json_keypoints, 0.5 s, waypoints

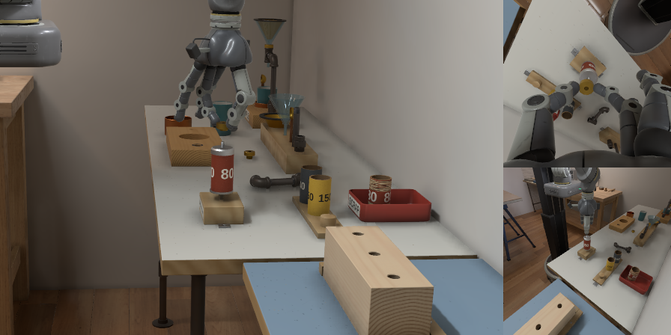R 463 -268 1028, 0 0 -100, -52 85 0, 24, tips 0 -26 176, 30 94 176, 0 21 178, -30 94 176. Camera 56 -1859 1330, 28 93 -24, 96 -28 3
{"arm": {"points": [463.8, -267.1, 1148.1, 474.9, -286.3, 1028.2, 452.0, -249.0, 1028.0], "thumb": [0.0, -25.8, 175.6], "index": [30.3, 94.0, 175.9], "middle": [0.0, 21.2, 177.6], "ring": [-30.3, 94.5, 176.3]}}

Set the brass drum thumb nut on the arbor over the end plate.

{"arm": {"points": [464.6, -261.9, 1134.3, 478.1, -268.0, 1014.3, 451.4, -256.1, 1014.3], "thumb": [0.0, -17.2, 172.9], "index": [30.3, 94.0, 175.8], "middle": [0.0, 9.0, 173.7], "ring": [-30.3, 94.1, 176.5]}}
